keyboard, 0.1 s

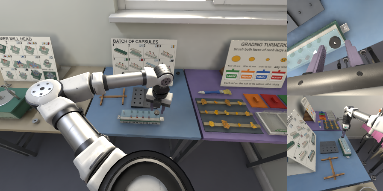R 70 508 342, 0 100 0, 95 0 -32, 42. Base. Camera 605, 0 76 65, 100 0 0

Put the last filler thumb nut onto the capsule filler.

B 2 -1 0.0
